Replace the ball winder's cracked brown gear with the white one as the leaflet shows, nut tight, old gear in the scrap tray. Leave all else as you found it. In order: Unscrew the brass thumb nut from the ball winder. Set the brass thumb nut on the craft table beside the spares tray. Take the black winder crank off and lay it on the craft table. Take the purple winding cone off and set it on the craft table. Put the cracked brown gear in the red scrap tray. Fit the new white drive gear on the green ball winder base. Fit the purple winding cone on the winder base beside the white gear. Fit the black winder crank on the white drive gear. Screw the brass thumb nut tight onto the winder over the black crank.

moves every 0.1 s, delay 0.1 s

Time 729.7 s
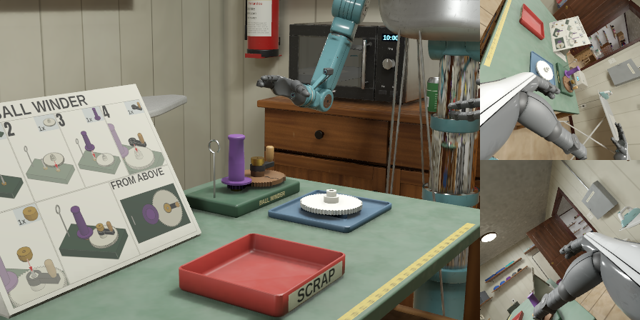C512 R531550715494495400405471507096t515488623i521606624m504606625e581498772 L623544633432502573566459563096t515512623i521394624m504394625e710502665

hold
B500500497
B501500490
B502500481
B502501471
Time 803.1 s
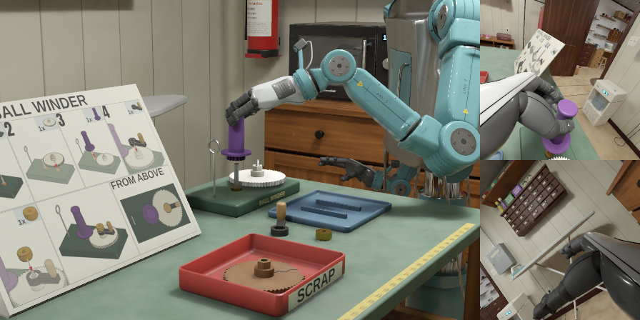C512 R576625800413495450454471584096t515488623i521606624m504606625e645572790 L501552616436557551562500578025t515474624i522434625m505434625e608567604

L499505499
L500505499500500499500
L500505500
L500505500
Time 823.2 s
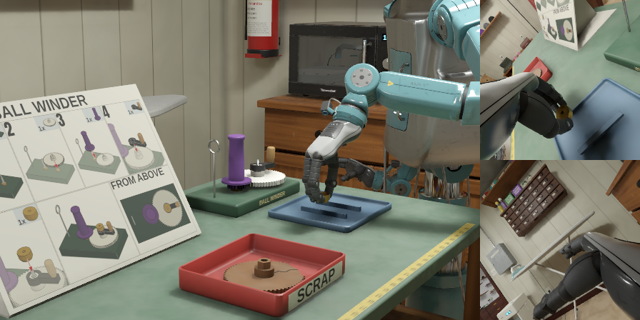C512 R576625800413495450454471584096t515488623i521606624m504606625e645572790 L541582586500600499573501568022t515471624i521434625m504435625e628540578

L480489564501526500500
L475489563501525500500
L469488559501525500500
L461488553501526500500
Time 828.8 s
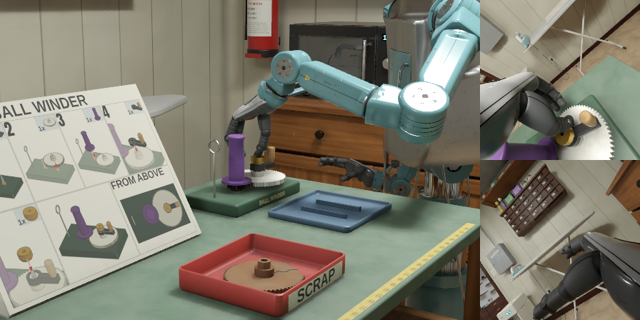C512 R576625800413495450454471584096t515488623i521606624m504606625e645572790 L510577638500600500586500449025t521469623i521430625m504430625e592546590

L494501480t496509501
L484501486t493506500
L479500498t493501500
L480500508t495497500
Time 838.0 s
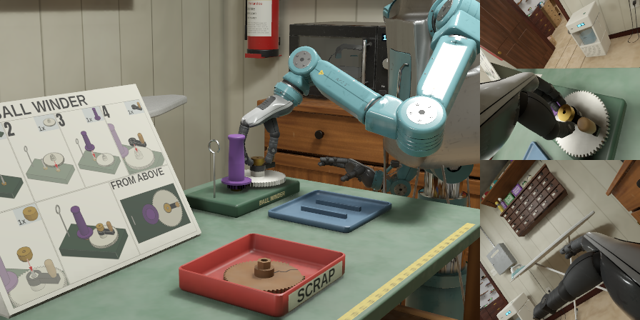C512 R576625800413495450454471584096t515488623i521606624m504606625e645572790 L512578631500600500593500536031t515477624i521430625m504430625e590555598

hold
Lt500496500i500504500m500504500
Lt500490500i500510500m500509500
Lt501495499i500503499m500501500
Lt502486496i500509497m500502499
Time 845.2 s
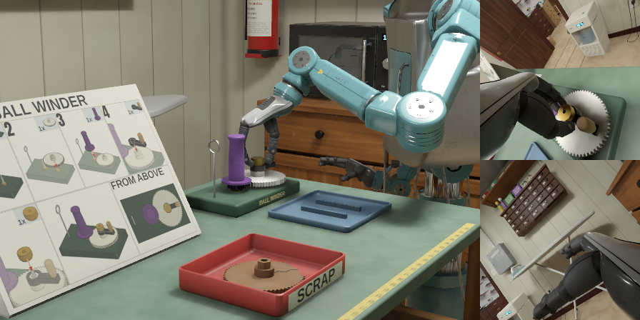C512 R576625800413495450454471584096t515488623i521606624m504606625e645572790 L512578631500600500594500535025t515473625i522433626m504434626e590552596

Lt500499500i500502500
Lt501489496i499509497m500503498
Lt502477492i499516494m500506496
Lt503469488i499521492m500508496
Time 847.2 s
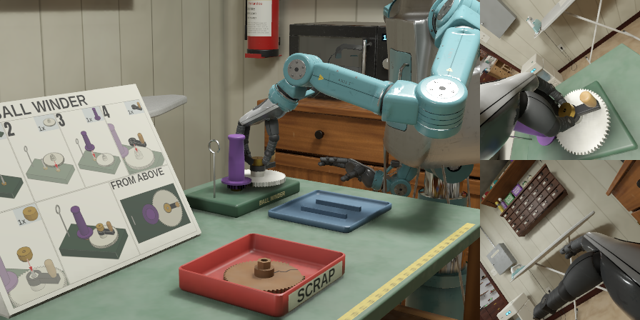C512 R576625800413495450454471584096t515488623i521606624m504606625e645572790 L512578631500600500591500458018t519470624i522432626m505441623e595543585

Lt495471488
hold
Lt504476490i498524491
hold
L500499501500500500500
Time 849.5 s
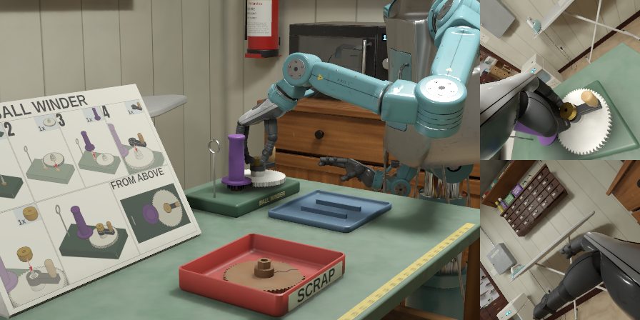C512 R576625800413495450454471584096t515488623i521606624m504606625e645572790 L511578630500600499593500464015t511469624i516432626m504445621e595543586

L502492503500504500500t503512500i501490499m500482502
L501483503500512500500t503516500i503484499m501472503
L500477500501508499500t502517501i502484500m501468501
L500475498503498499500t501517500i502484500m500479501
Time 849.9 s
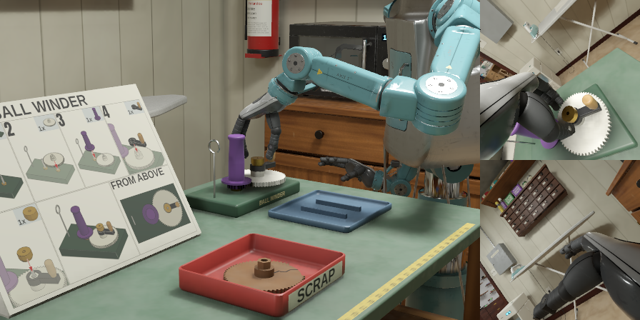C512 R576625800413495450454471584096t515488623i521606624m504606625e645572790 L512572631500600500590500456052t514485624i518417625m505418624e594541585

L500470496506486498500t500517501i503484501m500486501
L500466495510477497500t500516500i502486500m500491501
L500463493512470497500i502493500
L501462492513467499500i501500500
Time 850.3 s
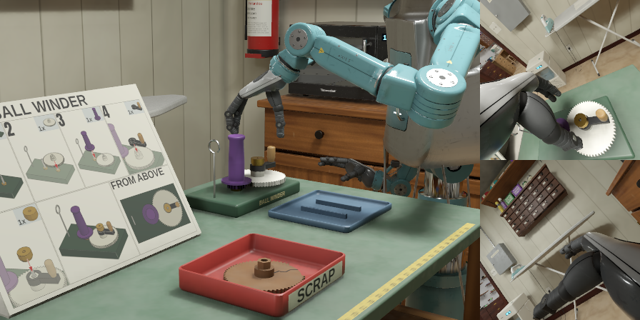C512 R576625800413495450454471584096t515488623i521606624m504606625e645572790 L512559630502599513599500484089t515504625i521399625m505402625e593538584

L502462491514466501500
L503465490514466502500
L505473484514467503500
L506482476513467505500
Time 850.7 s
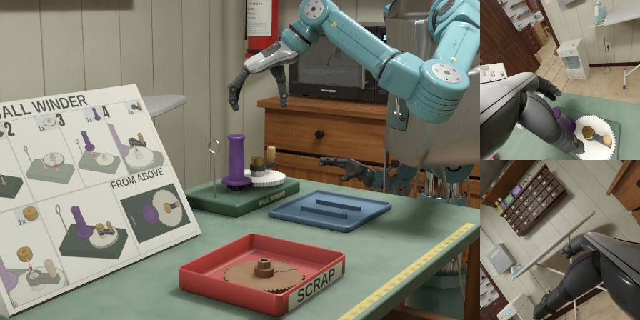C512 R576625800413495450454471584096t515488623i521606624m504606625e645572790 L513544625489594531595500532090t515506624i521401625m505401625e594535582

L508491468512466507500
L509498464512466508500
L510501463511466510500
L510502462509466511500
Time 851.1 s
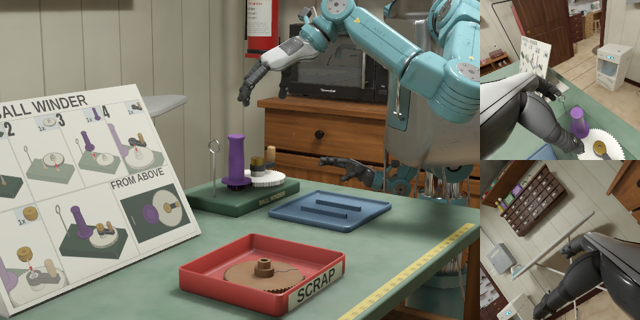C512 R576625800413495450454471584096t515488623i521606624m504606625e645572790 L515542611462586535568500573090t515506624i521401625m505401625e605535578

L510501463507466512500
L509502464506467512500
L509502465504467513500
L508502466503467513500
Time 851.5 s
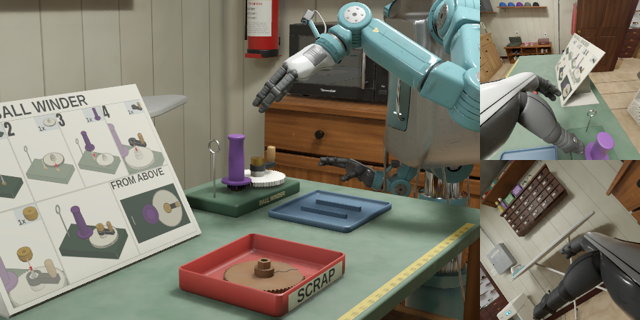C512 R576625800413495450454471584096t515488623i521606624m504606625e645572790 L518542595435574518527501596090t515506624i521401625m505401625e612541579

L507501471501471512500
L505501476500476510500e495510507
L504499482499481507500
L502498487499486505500
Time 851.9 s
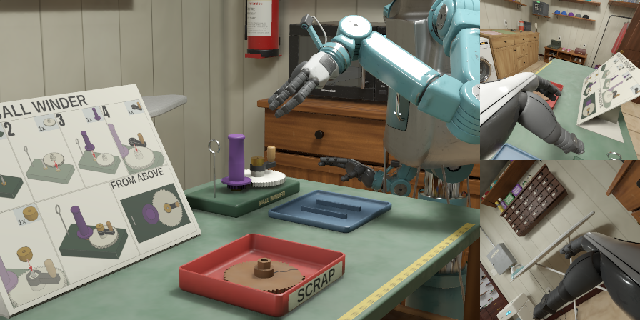C512 R576625800413495450454471584096t515488623i521606624m504606625e645572790 L519541584422563493491500600090t515506624i521401625m505401625e611545582

L501499493
L500500497500497501500
hold
hold
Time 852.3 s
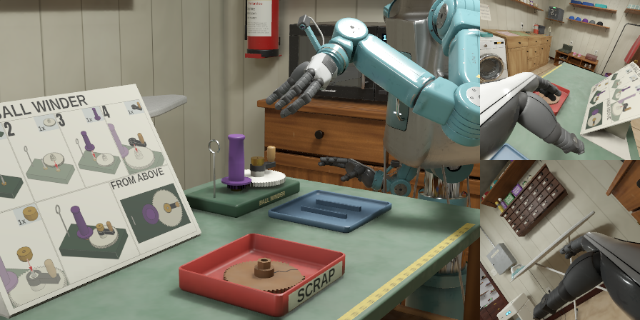C512 R576625800413495450454471584096t515488623i521606624m504606625e645572790 L520541581421560487484500599090t515506624i521401625m505401625e610546583

L500500501
hold
hold
hold
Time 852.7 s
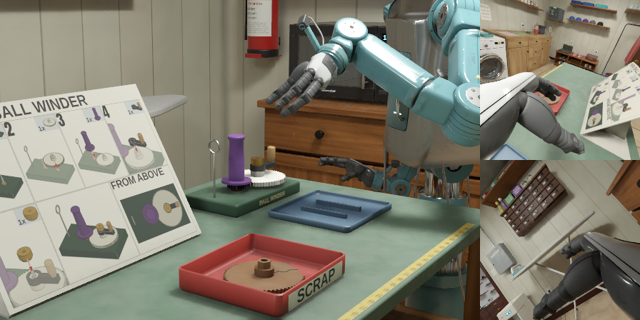C512 R576625800413495450454471584096t515488623i521606624m504606625e645572790 L520541582421561487484500599090t515506624i521401625m505401625e610547583

hold
hold
hold
hold
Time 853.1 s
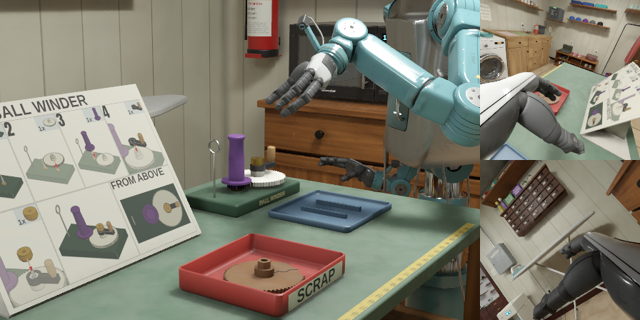C512 R576625800413495450454471584096t515488623i521606624m504606625e645572790 L520541582421561487484500599090t515506624i521401625m505401625e610547583

done
